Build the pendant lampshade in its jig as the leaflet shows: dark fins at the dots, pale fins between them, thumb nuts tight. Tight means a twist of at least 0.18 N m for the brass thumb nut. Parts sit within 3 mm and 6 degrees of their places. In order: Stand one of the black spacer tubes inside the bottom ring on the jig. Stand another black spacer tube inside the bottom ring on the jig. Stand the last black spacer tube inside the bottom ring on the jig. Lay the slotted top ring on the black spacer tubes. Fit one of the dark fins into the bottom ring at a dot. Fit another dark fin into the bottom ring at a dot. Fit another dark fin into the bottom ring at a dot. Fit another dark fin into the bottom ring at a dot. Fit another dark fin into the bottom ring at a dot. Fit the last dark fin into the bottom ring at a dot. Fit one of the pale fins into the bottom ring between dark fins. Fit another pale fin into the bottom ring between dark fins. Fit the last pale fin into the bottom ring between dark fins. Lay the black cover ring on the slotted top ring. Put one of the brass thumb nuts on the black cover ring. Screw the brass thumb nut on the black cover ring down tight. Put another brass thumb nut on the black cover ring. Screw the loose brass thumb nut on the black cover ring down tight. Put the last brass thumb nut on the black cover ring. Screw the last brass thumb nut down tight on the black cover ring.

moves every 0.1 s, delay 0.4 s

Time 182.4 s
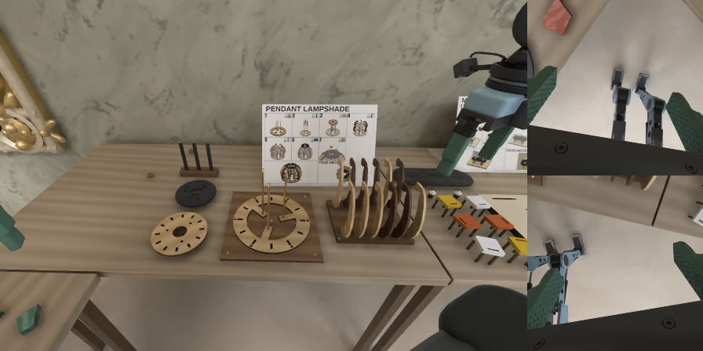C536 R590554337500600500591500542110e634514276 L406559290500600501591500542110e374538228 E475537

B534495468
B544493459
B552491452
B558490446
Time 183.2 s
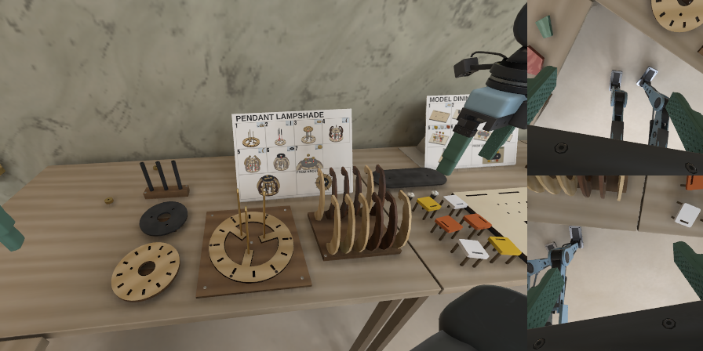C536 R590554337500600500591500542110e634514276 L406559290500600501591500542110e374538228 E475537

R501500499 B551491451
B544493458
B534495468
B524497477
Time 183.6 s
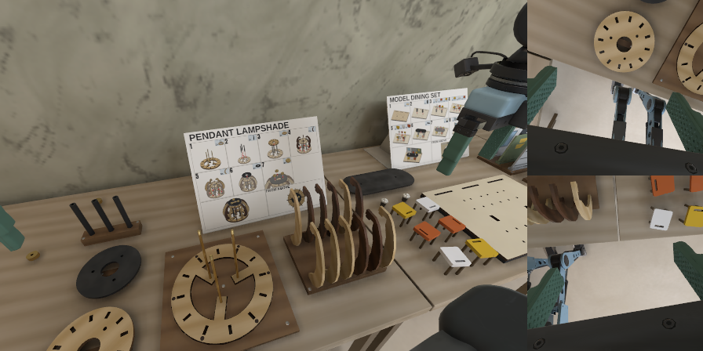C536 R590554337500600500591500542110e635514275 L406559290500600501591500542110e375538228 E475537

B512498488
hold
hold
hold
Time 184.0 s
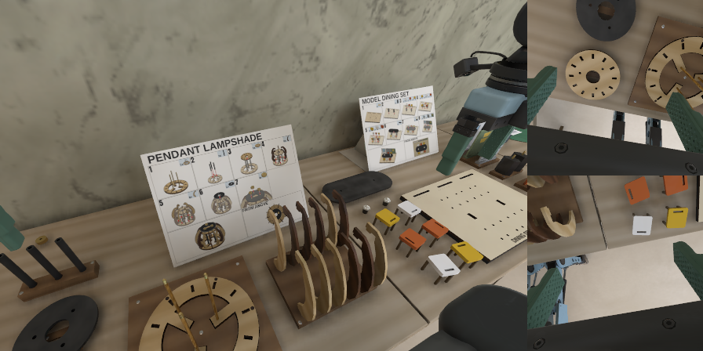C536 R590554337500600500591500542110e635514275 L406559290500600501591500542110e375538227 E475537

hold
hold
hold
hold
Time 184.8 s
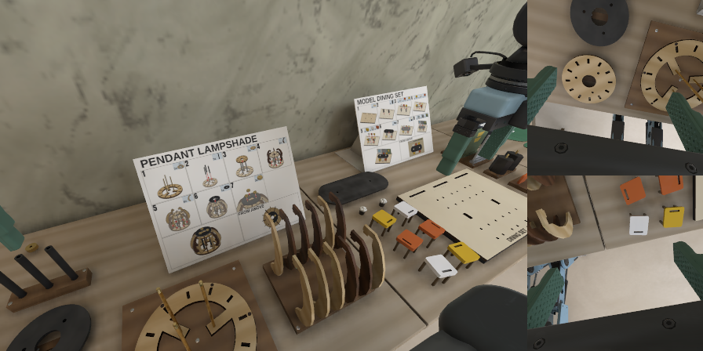C536 R590554337500600500591500542110e634514276 L406559290500600501591500542110e374538228 E475537

E535529
E564553
E584569
E583569
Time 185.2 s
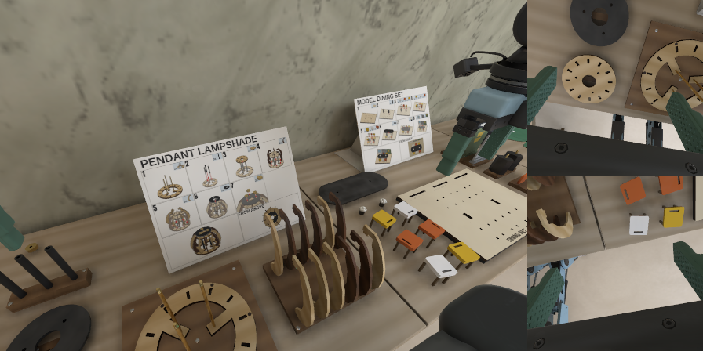C536 R591554336500600500591500541110e635514274 L407558291500600501591500542110e374538229 E476537

E560550
hold
hold
hold
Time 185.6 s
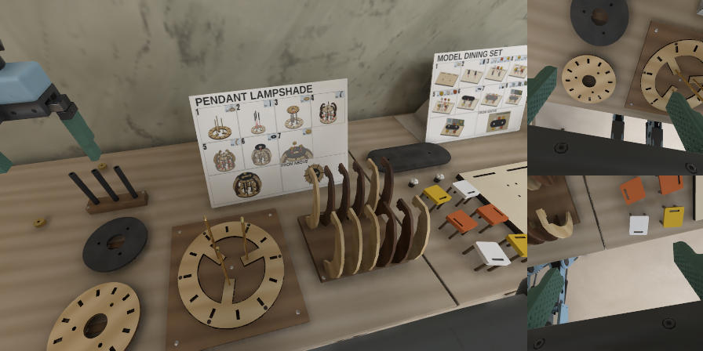C551 R620549307500600500599500511110e642509235 L430553320500600501599500512110e381533271 E493552

hold
hold
hold
R498506494500500500460 L499504508499500500460e502495501
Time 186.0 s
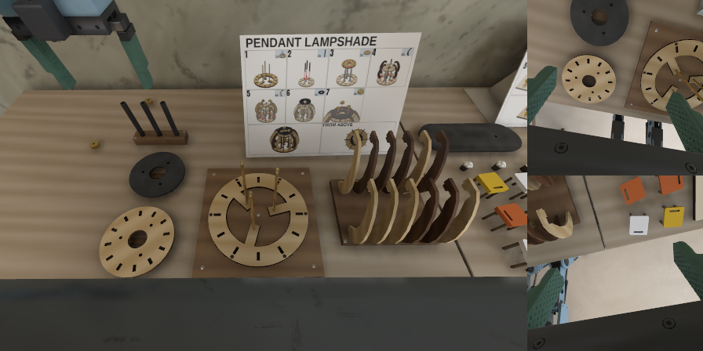C556 R627547295500600500600500500110e642507221 L441552329500600501600500501110e386531286 E500557

R496512488500500500460 L498509517499500500460e504491502
R494520481500500500460e497496477 L498518526500500500460e505491503
R492527473500500500464e492488468 L497528534500500500460e507492506
R490533466e490491464 L495536541500499500460e514501510
R487536466 L495540545501499500469e518510513
R477534480 L496545545
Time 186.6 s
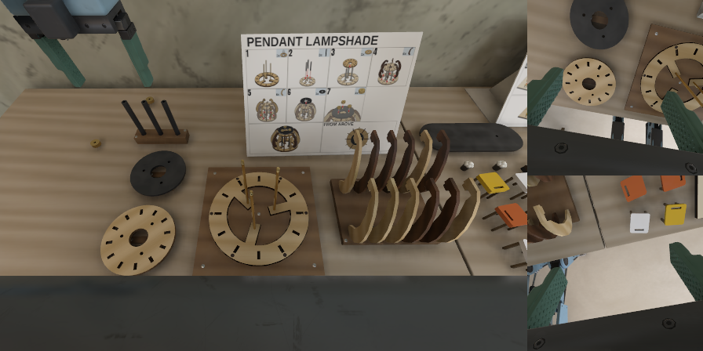C556 R626551292500600500600500500089e642508215 L440555335500600500600500500085e387529287 E500557

R467527500 L496544542
R467517515499500501500 L496538534
R474504524 L498526524
R477499526 L499520518
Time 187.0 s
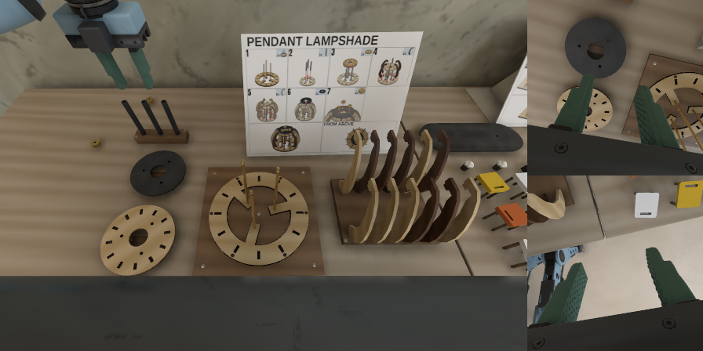C556 R621566278501600500600499500060e639505204 L438571353500600500600500502032e395532293 E500557

R481499522e511538539 L500515512
R486499516e506528528 L500508507
R490499511e501509518 L499503503
R491498510e497490514 L499501501
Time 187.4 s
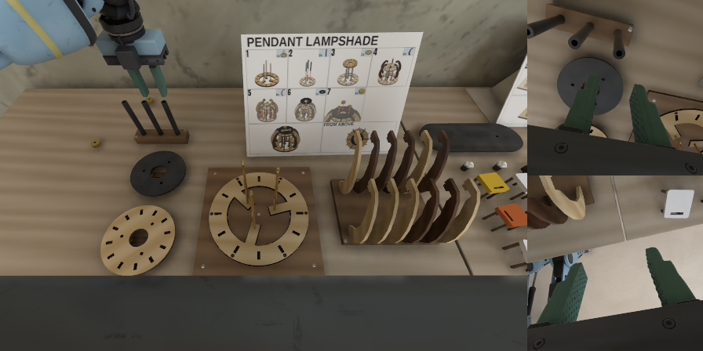C556 R608572285500600500600500500060e645516219 L437585366500600500600500502032e404537298 E500557

R490499511e494476512 L500502501
R490500512e491470512 L500502502
R490500512 L500503502
R488499513 L500502502
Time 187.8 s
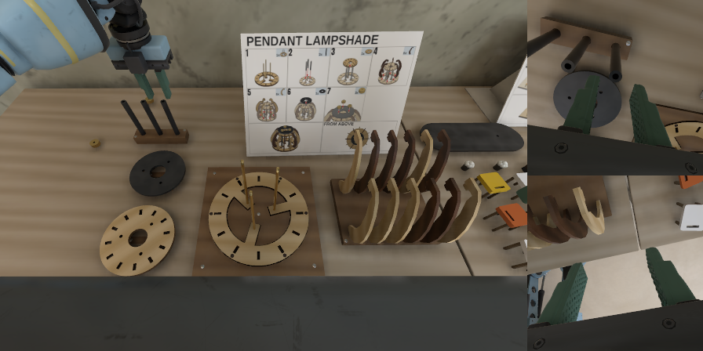C556 R602571291500600500600500500060e645520229 L436588369500600500600500502032e406538298 E500557

R483499519
R481499523
R485499517
R491499509 L500501500
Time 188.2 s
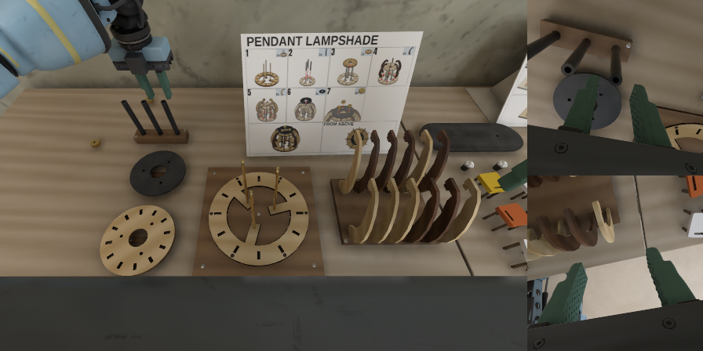C556 R597571297500600500600500500060e641508235 L436589370500600500600500502032e407539299 E500557

hold
R500500500
hold
hold
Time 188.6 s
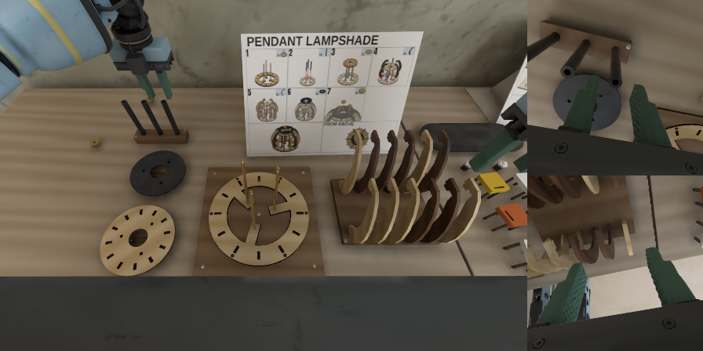C556 R590570304500600500600500500060e635499244 L436589370500600500600500502032e407539298 E500557

L500507500
L500514500
L500520500
L500521500
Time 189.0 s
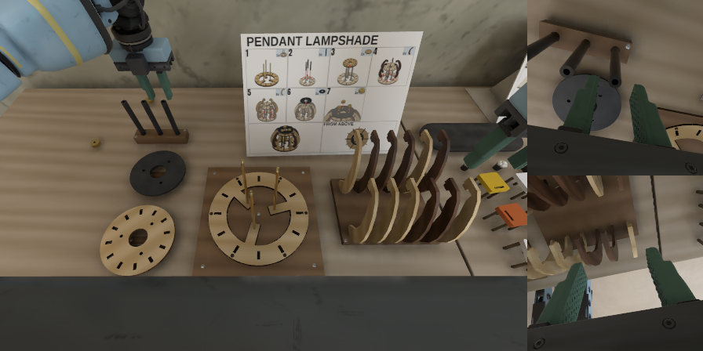C556 R590570305500600500600500500060e634499244 L436589370500600500600500502032e407539299 E500557

L500518500
L500511500500500501468
L500505500
hold
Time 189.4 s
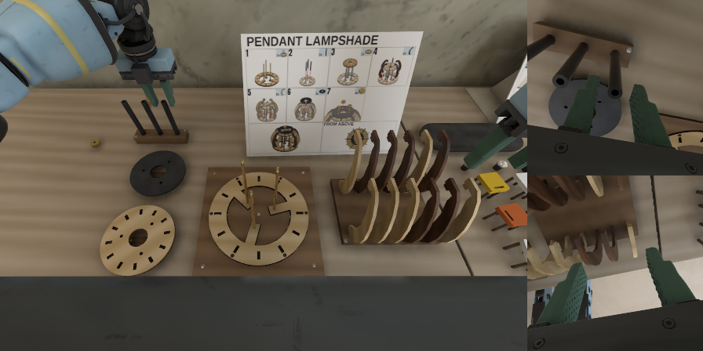C556 R590570305500600500600500500060e634499244 L436597370500600500600500502032e407543299 E500557

hold
L500499500
L500491500
L500481500
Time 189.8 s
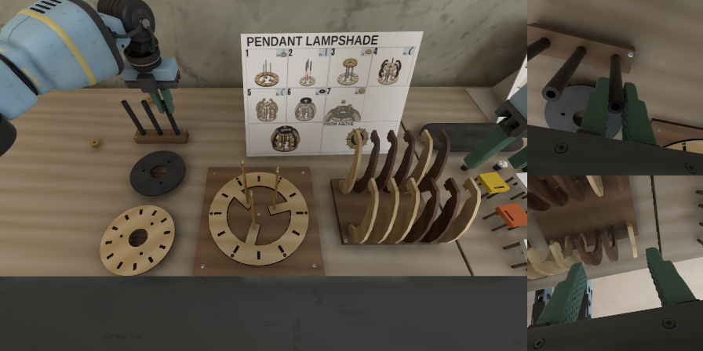C556 R590570305500600500600500500060e634499244 L436600370500600500600500502013e407544299 E500557

L500470500
L502463498
L513457489
L525456478
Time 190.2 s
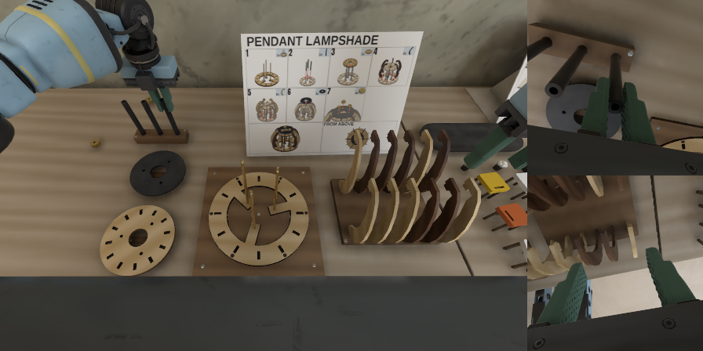C556 R590570305500600500600500500060e635499244 L436596370500600500600500502013e407542299 E500557

L536463468
L544472461
L547477459
L548479458e506488501
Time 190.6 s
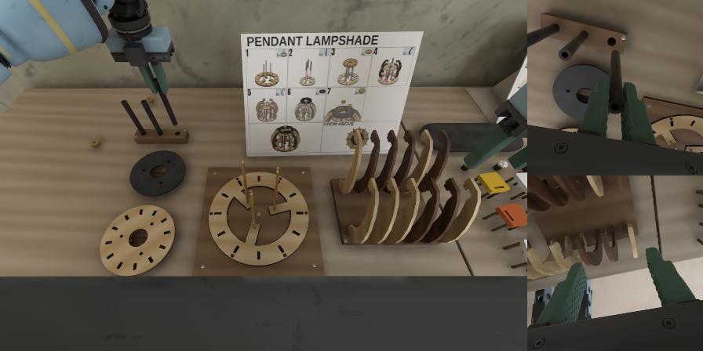C556 R590570305500600500600500500060e635499244 L442578365499600501600501502013e405534298 E500557

L547479458499500499500e511486503
L548478458e516477503
L548479459e520475503
L548478458
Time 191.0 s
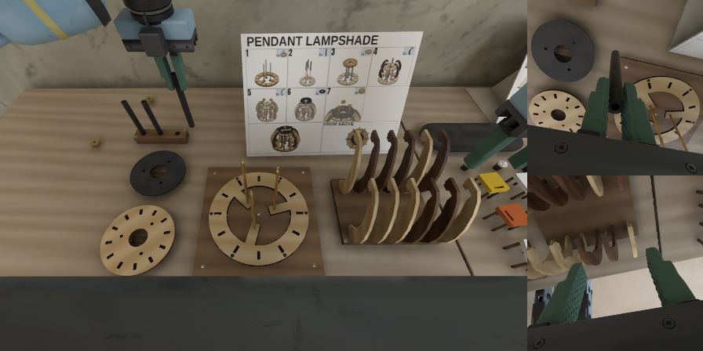C556 R590570305500600500600500500060e634499244 L462567347499600501600501502013e405529298 E500557

L548479458
L546479460
L540484465
L533490471
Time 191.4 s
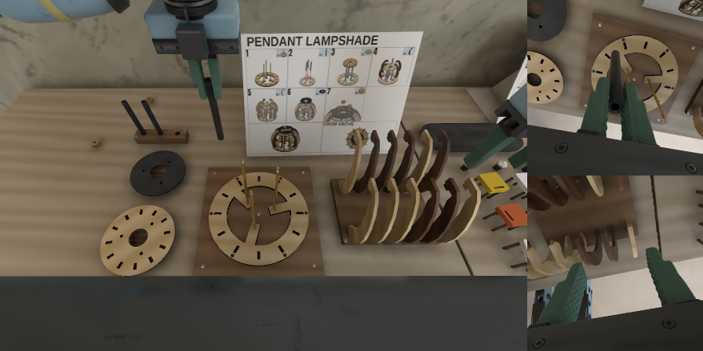C556 R590570305500600500600500500060e634499244 L483558329500600500600500501013e414520299 E500557

L521499482
L510504491
L503504497
hold
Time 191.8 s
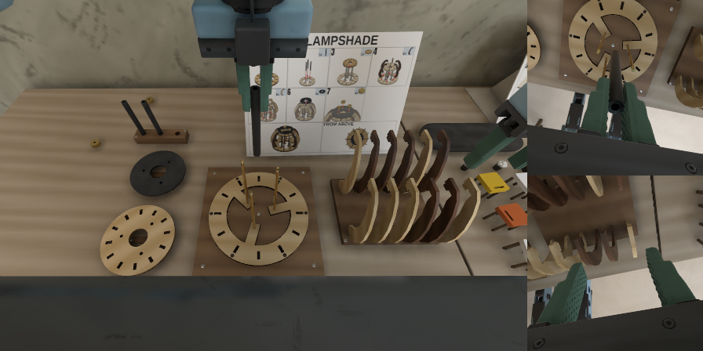C556 R590570305500600500600500500060e634499244 L500551314499600500600501501013e427514301 E500557

hold
hold
L502501500
L504502500
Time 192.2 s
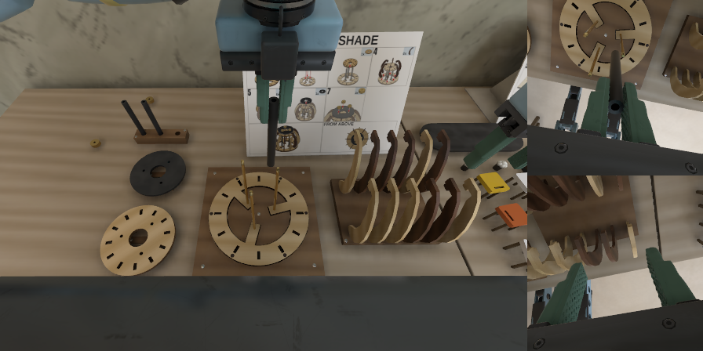C556 R590570305500600500600500500060e634499244 L503552311500600500600500501013e429514301 E500557

L505503499
L505503499
L505502499
L504502500
L502504500
L501505500
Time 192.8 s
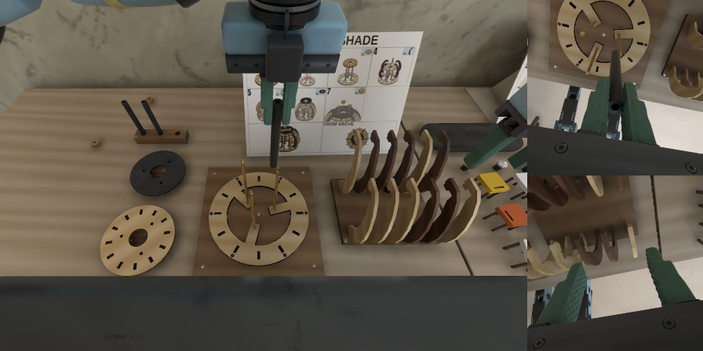C556 R590570305500600500600500500060e634499244 L505553311500600500600500501013e431515301 E500557

L500506500
L500506500
L500506500
L500505500
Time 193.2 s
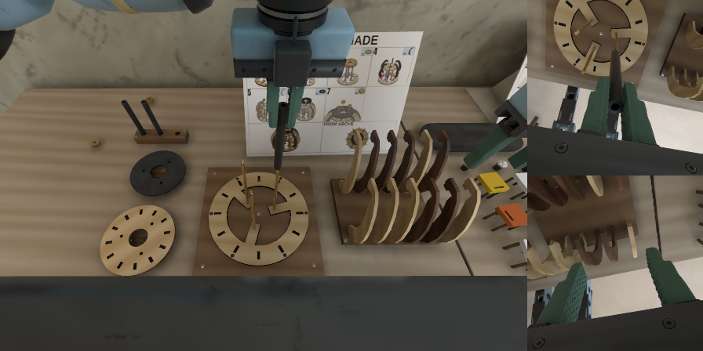C556 R590570305500600500600500500060e634499244 L506555311500600500600500501013e432516302 E500557

L500505500
L500504500
hold
L500501500
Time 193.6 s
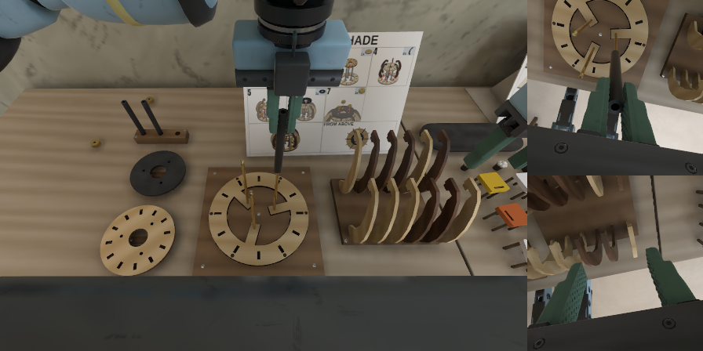C556 R590570305500600500600500500060e634499244 L506557311500600500600500501013e431517302 E500557

hold
hold
L500509500
L500520499
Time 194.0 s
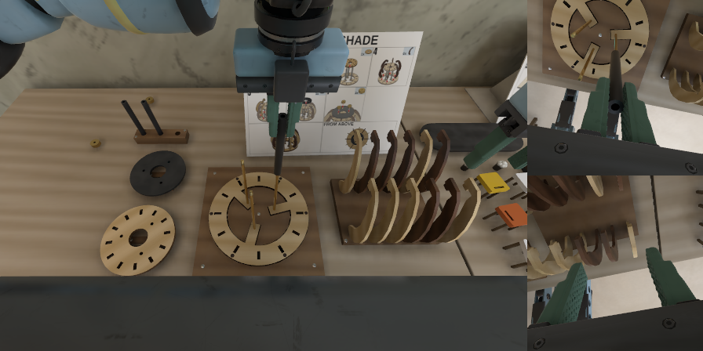C556 R590570305500600500600500500060e634499244 L506558311500600500600500501013e431518302 E500557

L500534500e497516503
L500546500e495520503
L500554500
L500555500
